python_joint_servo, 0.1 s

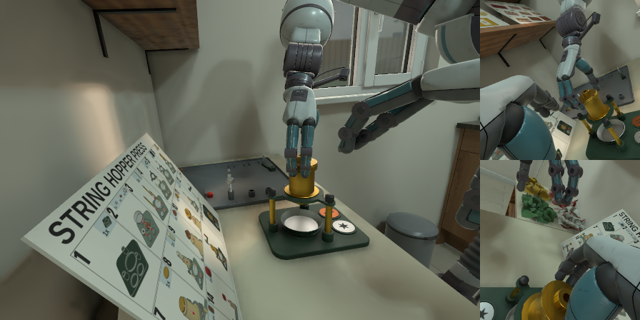R joints 143 30 -145 119 92 -10 16, 595 -27 182, 1 0 -100, 43 90 0, 70, tips 22 12 153, 34 103 155, 9 103 155. L joints -19 110 15 133 44 2 41, 536 193 235, 26 -36 -89, -51 73 -45, 119, tips 21 14 152, 30 -130 154, 6 -130 154. Torso joints 516. Base. Camera 742 435 344, -1 -95 -30, -100 4 -7
right.servo_j([2.499, 0.524, -2.530, 2.079, 1.602, -0.178, 0.271])
right.gripper.move(0.070)
right.move_thumb(0.022, 0.012, 0.153)
right.move_index(0.034, 0.103, 0.155)
right.move_middle(0.009, 0.103, 0.155)
left.servo_j([-0.334, 1.921, 0.256, 2.322, 0.770, 0.040, 0.707])
left.gripper.move(0.119)
left.move_thumb(0.021, 0.014, 0.152)
left.move_index(0.030, -0.130, 0.154)
left.move_middle(0.006, -0.130, 0.154)
torso.move(0.516)
base.move(0.000, 0.000, 0.000)

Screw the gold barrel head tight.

right.servo_j([2.388, 0.630, -2.378, 2.044, 1.839, -0.323, -0.137])
right.gripper.move(0.071)
right.move_thumb(0.021, 0.012, 0.153)
left.servo_j([-0.331, 1.921, 0.255, 2.323, 0.770, 0.039, 0.708])
left.move_thumb(0.021, 0.013, 0.152)
